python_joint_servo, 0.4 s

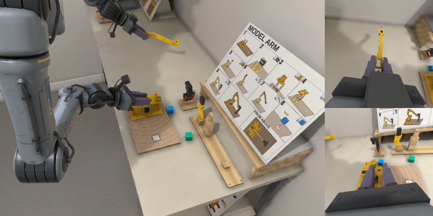R joints -11 17 -76 98 62 -17 -173, 291 7 130, 86 19 -47, 21 -98 0, 26. L joints 56 82 -123 115 28 -25 75, 392 398 179, 74 -9 -67, -12 -99 0, 22. Torso joints 594. Base. Camera 140 -680 793, 21 67 -71, 95 -30 1
right.servo_j([-0.188, 0.303, -1.331, 1.715, 1.084, -0.305, -3.012])
right.gripper.move(0.026)
left.servo_j([0.971, 1.425, -2.140, 1.999, 0.483, -0.438, 1.315])
left.gripper.move(0.022)
torso.move(0.594)
base.move(0.000, 0.000, 0.000)

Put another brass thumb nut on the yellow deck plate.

right.servo_j([-0.178, 0.098, -1.491, 1.490, 1.278, -0.276, -2.993])
right.gripper.move(0.000)
left.servo_j([0.971, 1.424, -2.139, 2.000, 0.484, -0.437, 1.315])
left.gripper.move(0.000)
